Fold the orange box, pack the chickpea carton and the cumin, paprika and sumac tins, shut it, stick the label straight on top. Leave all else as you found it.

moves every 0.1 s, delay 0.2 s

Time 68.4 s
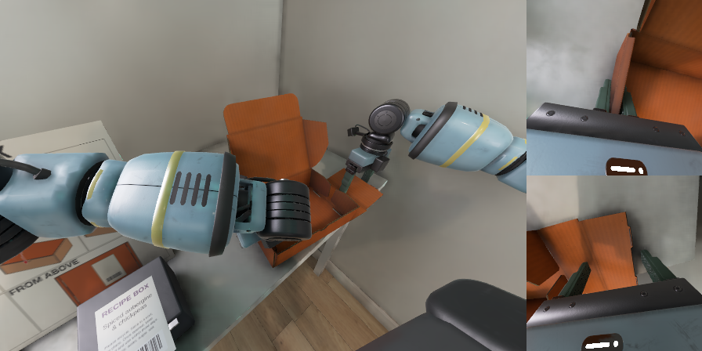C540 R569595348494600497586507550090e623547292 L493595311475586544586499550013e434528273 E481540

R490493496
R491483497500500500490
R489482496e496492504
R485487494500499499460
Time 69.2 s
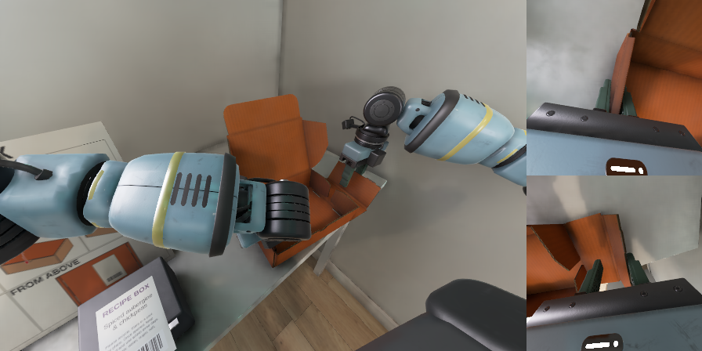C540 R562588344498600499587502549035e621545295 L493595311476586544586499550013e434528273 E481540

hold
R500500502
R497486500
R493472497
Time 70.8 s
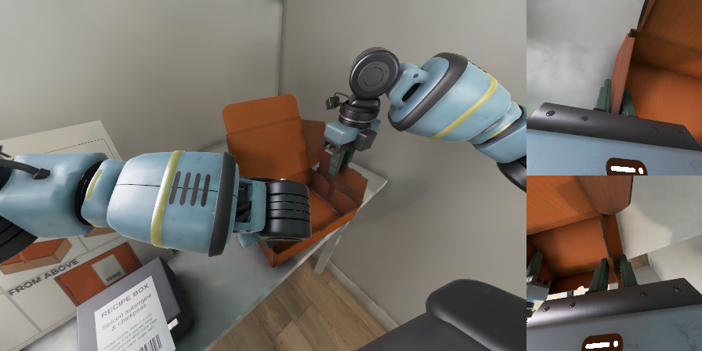C541 R545570335500600500587500550027e611539302 L493595311476586544586499550013e433528273 E481540

R535486529507501511500
R537496533507501511495
R536506534506501511500
R531514532506501511500
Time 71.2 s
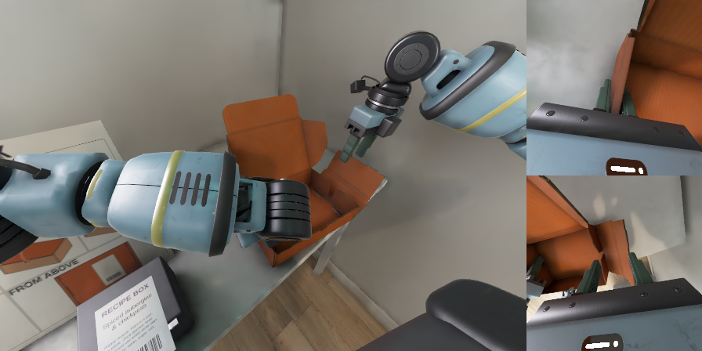C540 R555564342489599507587506549050e619539296 L493595311476586544586499550013e434528273 E481540

R519522523506501511500
R506526513505501510500
R500518506503501506500
hold
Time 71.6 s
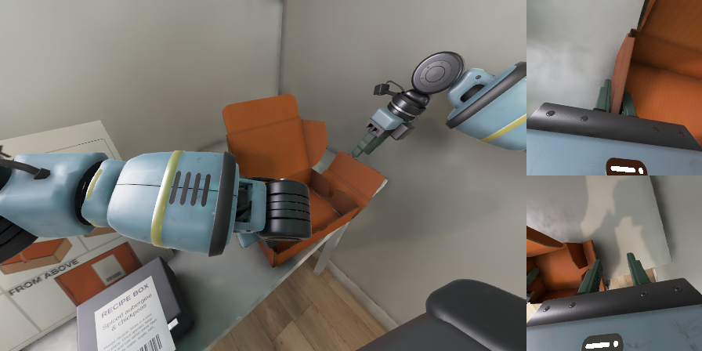C541 R568571355471594517585517549044e627542288 L493595311476586544586499550013e433528273 E481540

R499502502
hold
hold
hold
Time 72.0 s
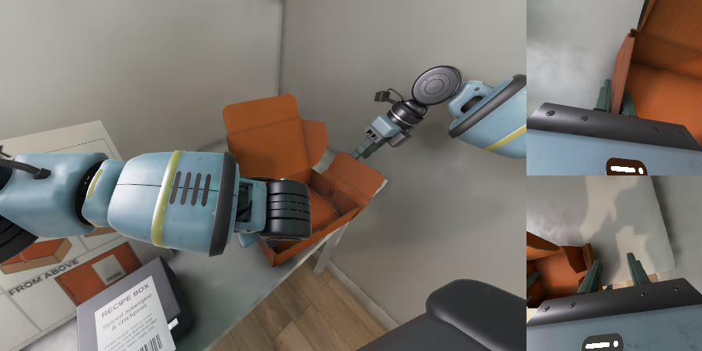C540 R568574356468593519585519549044e630544286 L493595311476586544586499550013e434528273 E481540

R483507492497500507520e504499495
R465513482495500515533
R458515477493500517500
R455517476491500516500
R461510480492500513500
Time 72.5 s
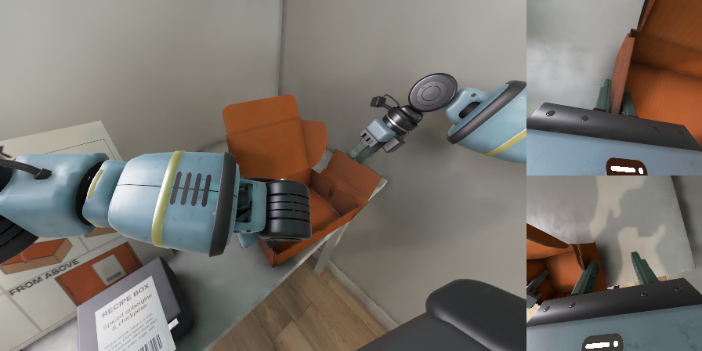C540 R561576352458589517583530547066e631544284 L493595311475586544586499550013e434528273 E481540

R466504483494500510490
R471503486498500504500
R476505488502500498490
R485510493507501493500
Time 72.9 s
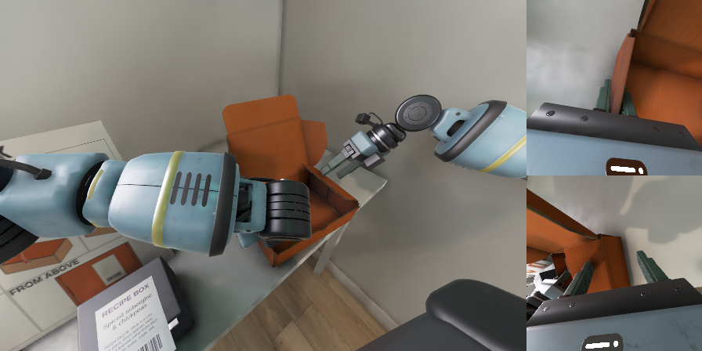C540 R544579342441580507575551543071e631547284 L493595311475586544586499550013e434528273 E481540

R494513499512502490495
R499515502514503489500
R502516503515503488495e499498501
R503517503515502488500e501498500
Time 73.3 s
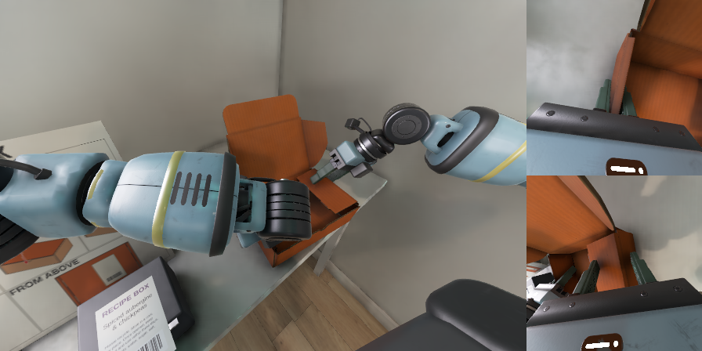C540 R537582338448584517579541546055e629547286 L493595311475586544586499550013e434528273 E481540

R504516504515501489489
R506515505515501489500
R508513506514501489482
R507509506509500493500
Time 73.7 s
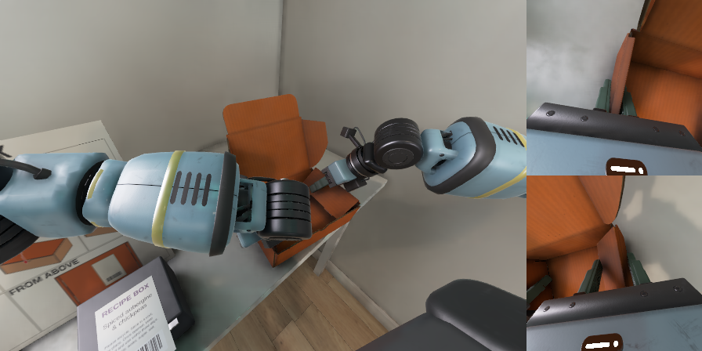C540 R538588339463585538585515550040e629547286 L493595311475586544586499550013e434528273 E481540

R508506507
R507505507500501499486
hold
hold
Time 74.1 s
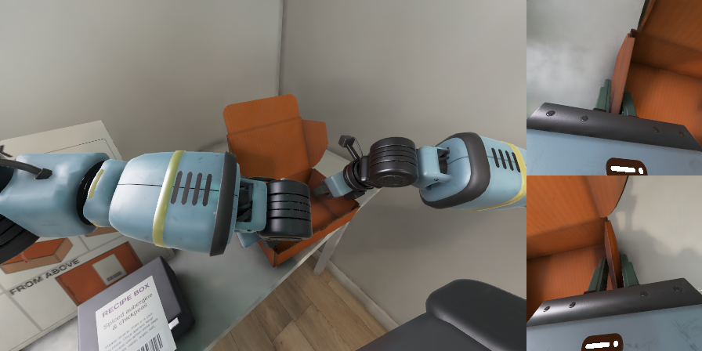C540 R540591340470582550586500551023e629548286 L493595311475586544586499551013e434528273 E481540

R503501504
R503505504
R503512504
R503519504
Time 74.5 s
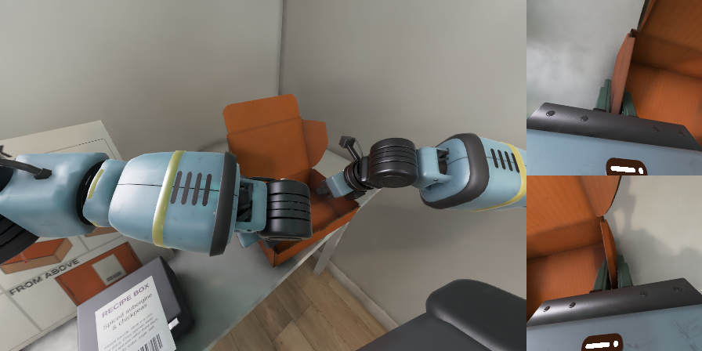C540 R541592340471582550586500551011e629548286 L493595311475586544586499551013e434528273 E481540

R503522503
R502522503
R502520503
R501519504
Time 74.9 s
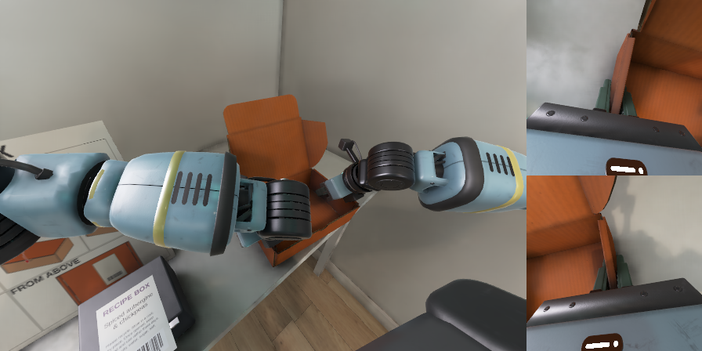C540 R541594341472582550587499550011e629549286 L493595312475586544586499551014e434528273 E481540

hold
hold
R501518505
hold
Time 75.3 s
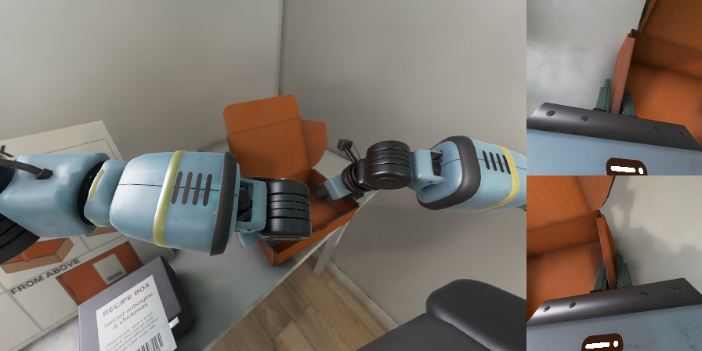C540 R541595340473583548587499550010e629549287 L493595312475586544586499551014e434528273 E481540

hold
hold
hold
hold
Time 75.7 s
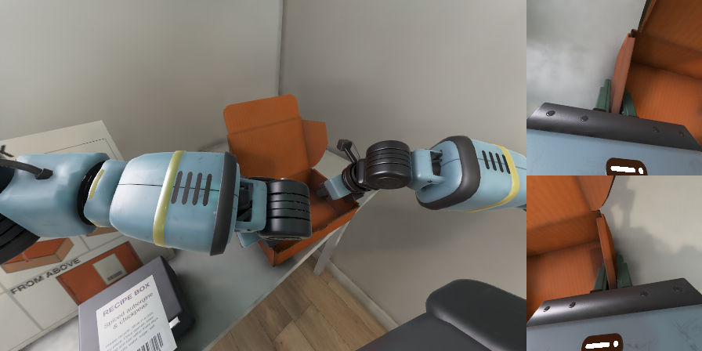C540 R542595340473583548587499550010e629549287 L493595312475586544586499551014e434528273 E481540

hold
hold
hold
hold
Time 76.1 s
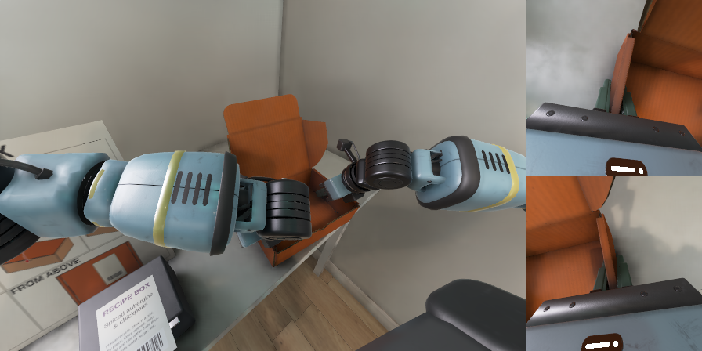C540 R542595340473583548587499550010e629549287 L493595312475586544586499551014e434528273 E481540

R501519503501500501503
R501520502500500500500
R500520502
R500517503 L497514504
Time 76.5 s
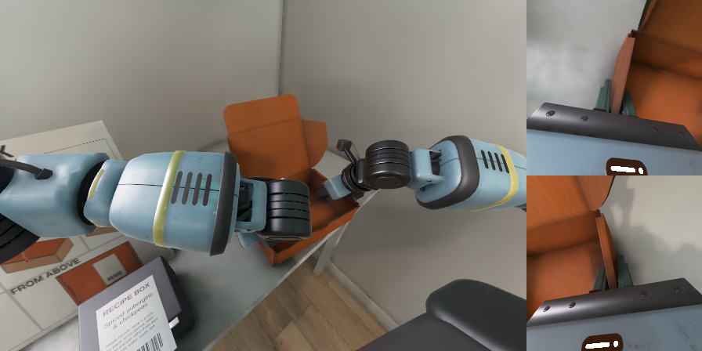C540 R542595340474584548587499550012e629549287 L493595312475586544586499551014e434528273 E481540

R500509503 L498509504501500502500
R500500504503500502495 L499504503500500500495
R500499504 L499502503
R499500503
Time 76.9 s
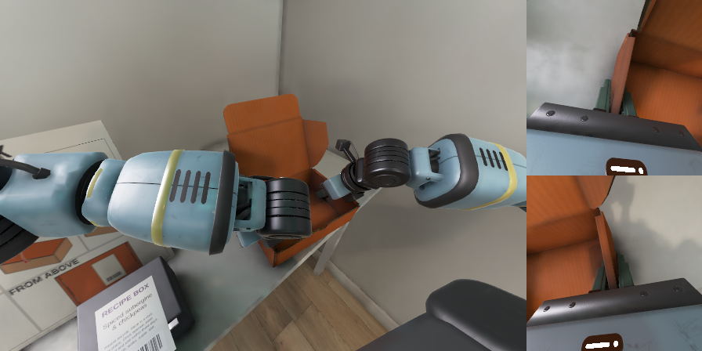C541 R542595339475585546587499550013e628549287 L494594311476587543586499550013e433528272 E481540

L500503503502500501500
R498501501 L498503501
R489502495 L490503494502499501500
R479502488502498501500 L481503486502498501500
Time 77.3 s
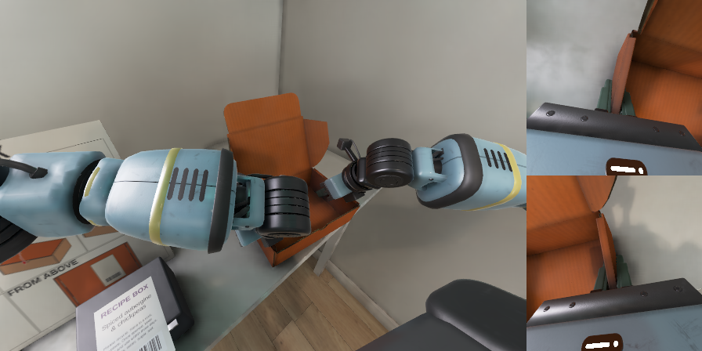C541 R542594339474584547587499550009e628549286 L493594311476587542586499551010e433528272 E481540

R474502484501498500500 L477503481501497501500
R474502484501498500500e486503515 L477503481501497501500e481496495
R474502484501498501500e484502515 L477503481e480495494
R476502485501498500520 L478503482501498500520e481496493
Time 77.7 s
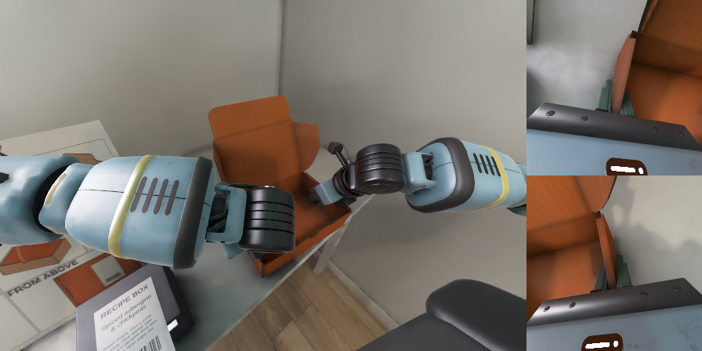C541 R535594335472584547586499552009e625550290 L487594305475587542585500553010e427528271 E481540

R484502490 L486503489e488499496
hold
hold
R499499500501500501505 L500500500501499501505
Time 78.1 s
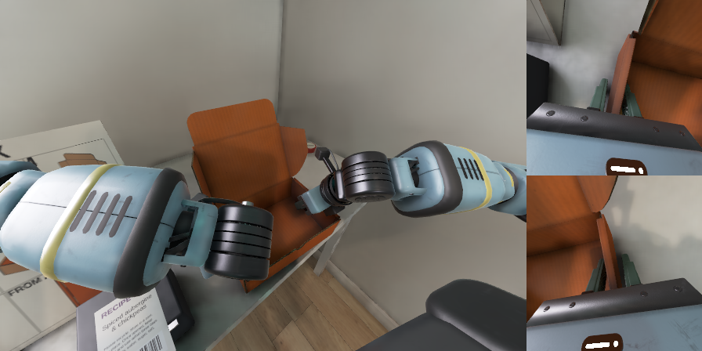C541 R526594329471584547584499554030e619551296 L479594298474587542584499555030e420526268 E481540

R500482498 L501482498
R502462496500500500500 L503461497501500500500
R503452495 L503450496e498472491
R502455495 L503453495e498474491
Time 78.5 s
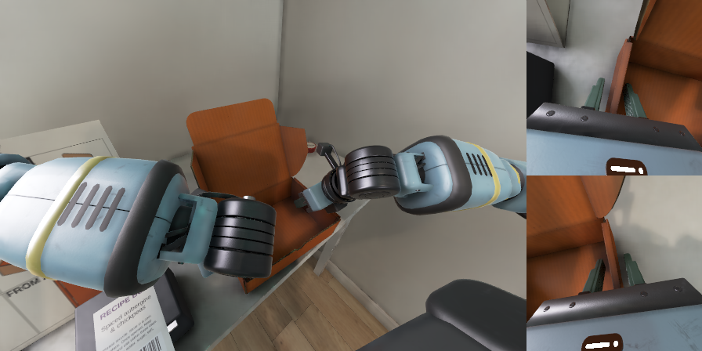C541 R526588328471583547584499554034e619550295 L479588297473587542583500555035e420524267 E481540

R501473497 L502471498e500483494
R501491500
L500500501
R500501501
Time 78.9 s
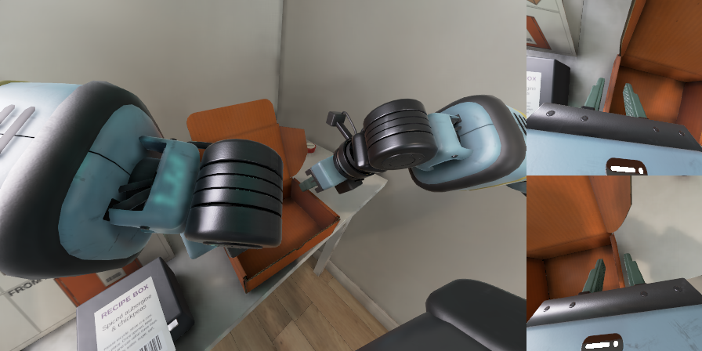C541 R527573327471583547584499554034e618544297 L480573296473587542584499555035e419514264 E481540

hold
hold
R500500499 L500501499
R500500498 L500501498
L500500498
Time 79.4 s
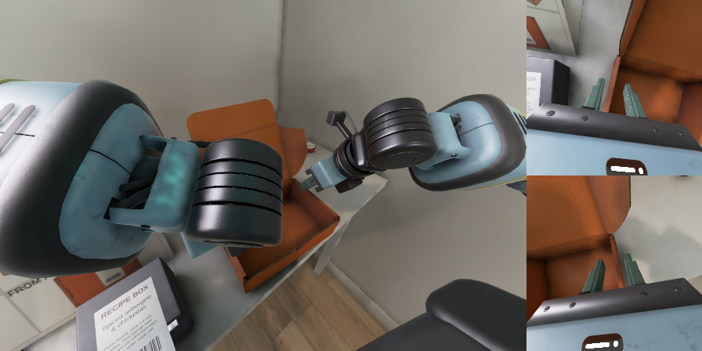C541 R527573327471583547584499554034e618544296 L480573296473587542583499555035e419514264 E481540

hold
hold
hold
R520495510499506500540 L488491499503507497515
R539490520498512500540 L476481499505514493500
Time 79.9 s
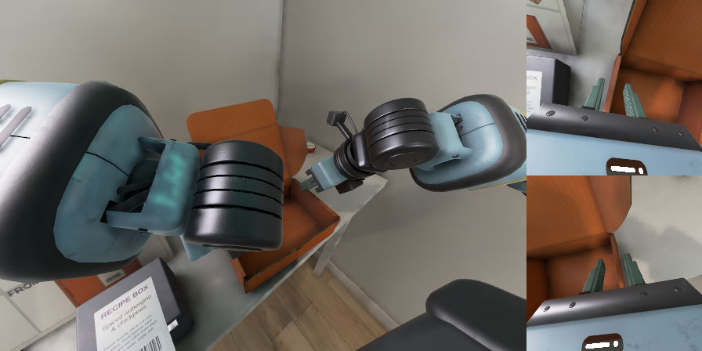C541 R527573326471583547584499554034e618544296 L480573296473587542583499555035e419514264 E481540

R544487524497514500534 L472477498506516492500
R541489528497514500500 L472478497506516492500
R533495537497515500500e505496495 L473478497506516492500
R522500543497515499500 L473478498506516492500
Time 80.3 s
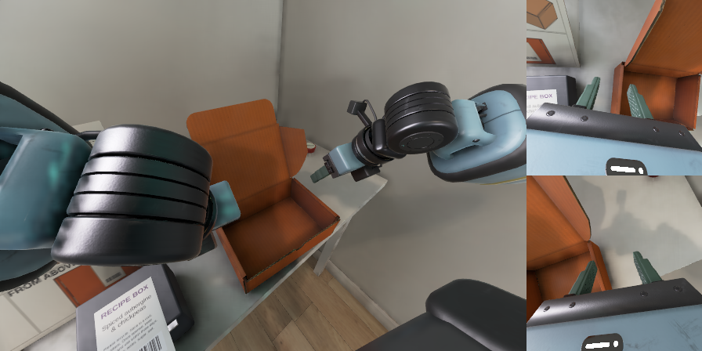C541 R540570334478585548591501542073e625543290 L472566295488585551591489540050e403514256 E481540

R509503548497514499500 L473478498506516492500
R500507549497514499500 L473478497506515492500e460515451
R496509549498514499500 L473477497506515492500
R495509550498513500500 L473476497506516492500
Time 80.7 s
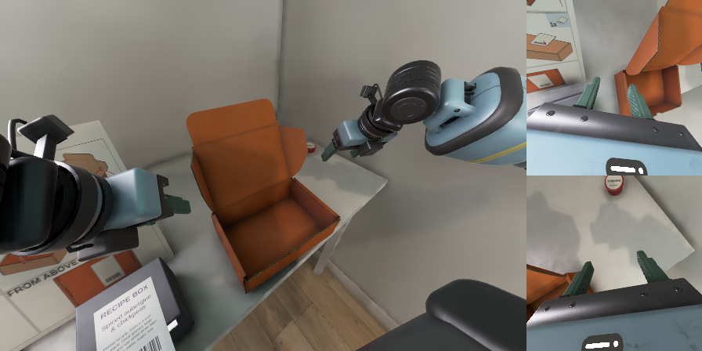C541 R550568349487587548597502523078e623542292 L461557294508581558595477519050e381520237 E481540

R495510549498512500500e467499523 L473477497506516492500
R495510550498513499500 L473477496507516492500
R494508549498513499500 L473477496507516492500
R494509548498512500500 L473477496506516492500
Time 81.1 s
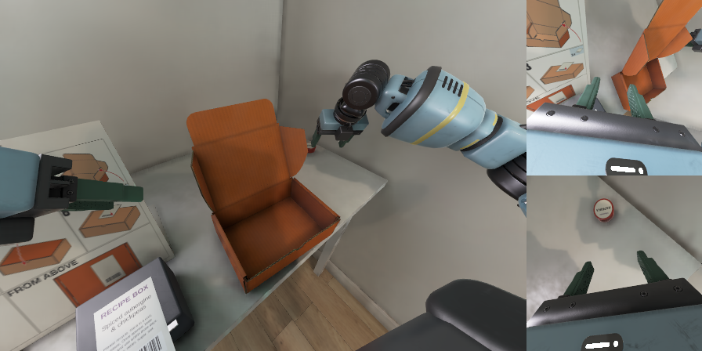C541 R549573373498589545600502501078e609542303 L448546292535571561592463490050e368527216 E481540

R495508543499511500500 L476479496506514493500
R495507538499510499500 L480481496505512494500
R495505531499508499500 L480482496505512494500
R496503518 L476480496506513494500
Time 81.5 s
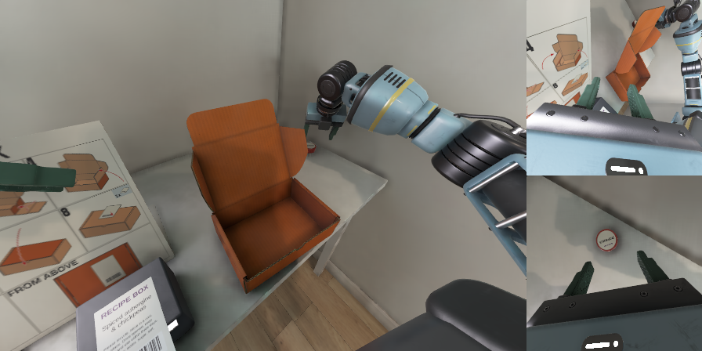C541 R547576394506591541598501482078e590542312 L436536290556560557583455466050e364534202 E481540

R498501505501501500500 L473478495506515493500
L473476494506516492500
L476478494506515493500e500501504
L485488497504509496500
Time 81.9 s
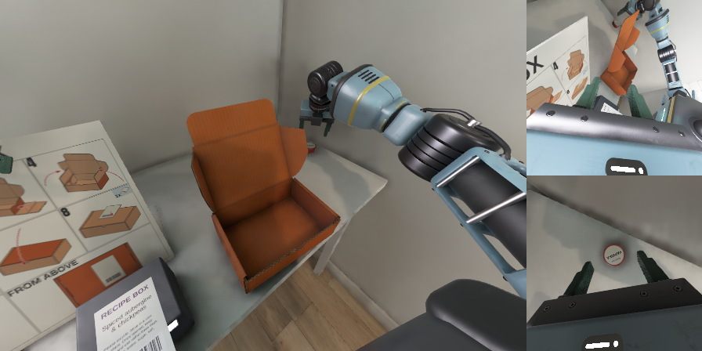C541 R546578402510592539597500475078e578541315 L426527288572550548569451447050e363538198 E481540

hold
L501500500
L501500500
R499504502
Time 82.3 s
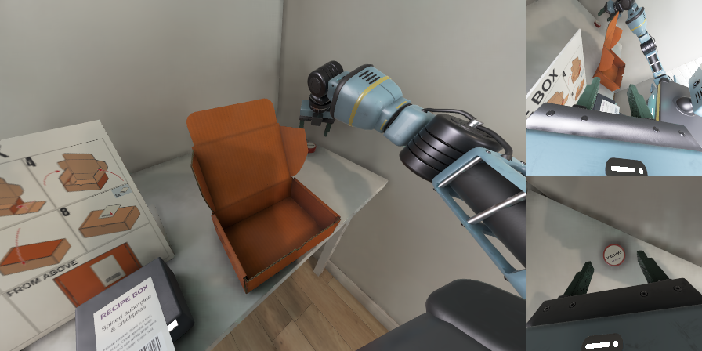C541 R546578402510591539597500475078e578541315 L419521286582542540557450434050e363538199 E481540

R499516507
R499529510
R499535507e493513501
R500533502e499512501
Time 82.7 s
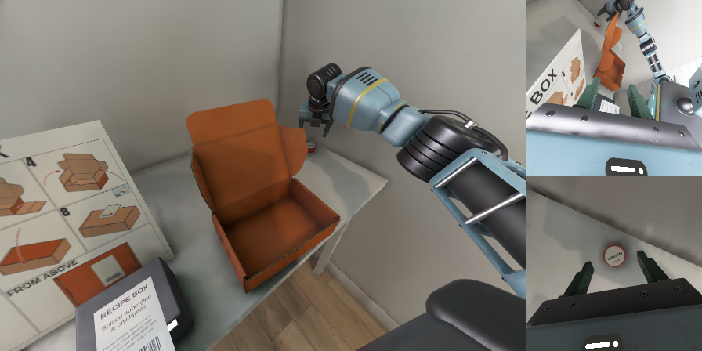C541 R545581404510591539597500475078e577542315 L419521286582542540557451435050e363538199 E481540

R500522500
R500511500
R500503500
hold
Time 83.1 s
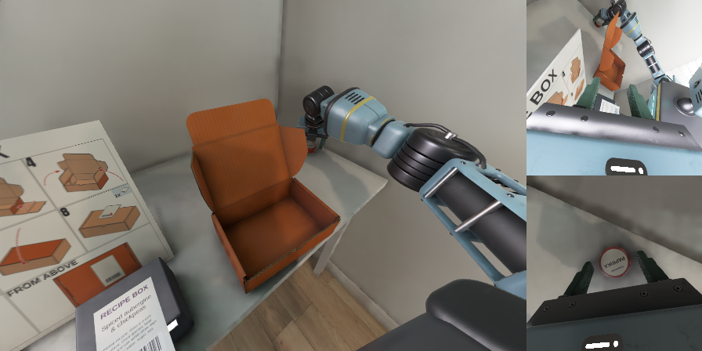C541 R545594405510591539597500475078e575547315 L419521286582542540557451435050e363538199 E481540

hold
R500500500500500499473
hold
R500501500
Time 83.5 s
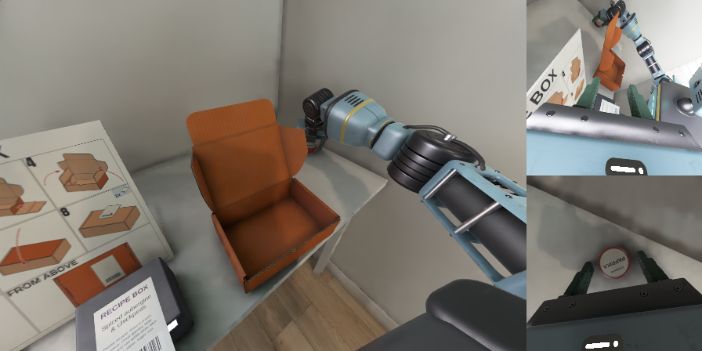C541 R545595405510591540597500475078e575548315 L419521286582542540557450435050e363538199 E481540

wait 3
R500501500500500500497
R500502500
R500499500
R500489500
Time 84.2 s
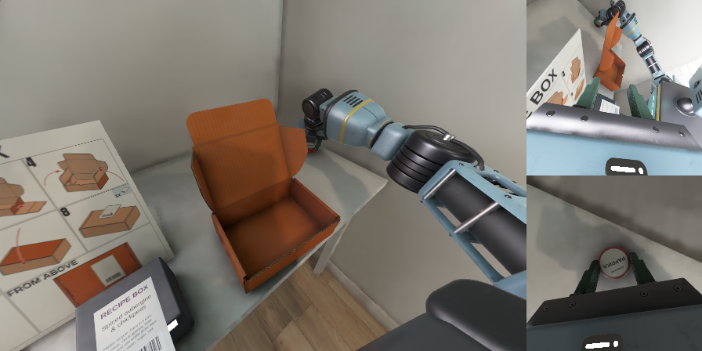C541 R545595405511591540597500475053e575548315 L419521286582542540557450435050e363538199 E481540

R500474501
R500460500500500501500
R499456499
R499472500
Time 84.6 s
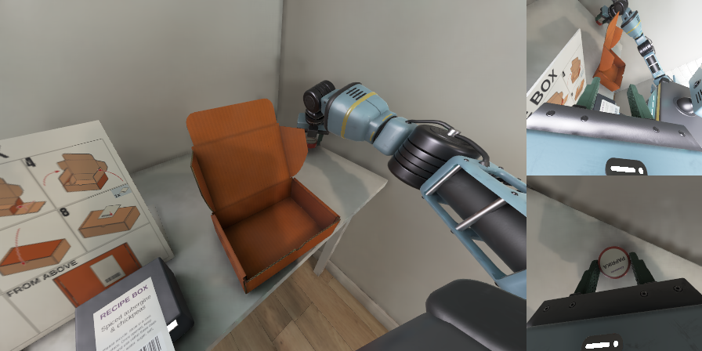C541 R545587405511591540597500475053e575546315 L419521286582542540557450435050e363538199 E481540

hold
R500501500
hold
hold
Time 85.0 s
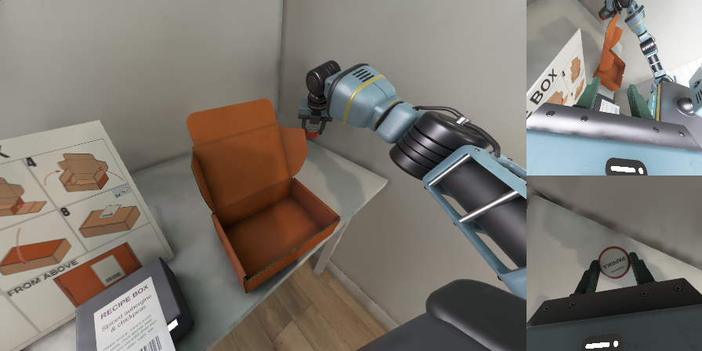C541 R545578405510591540597500475053e573540315 L419521286582542540557450435050e363538199 E481540

R500500500
hold
R501499492500498500500
R502496479500496500500e532500496
R504494470500495500500
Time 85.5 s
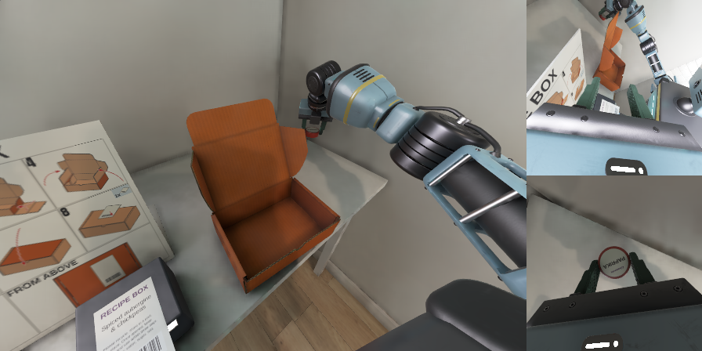C541 R545578405510591540597500475053e574540315 L419521286582542540557450435050e363538199 E481540

R503493464500493500500
R503493457499492500500
R504492452499492500500
R505491450500491500500
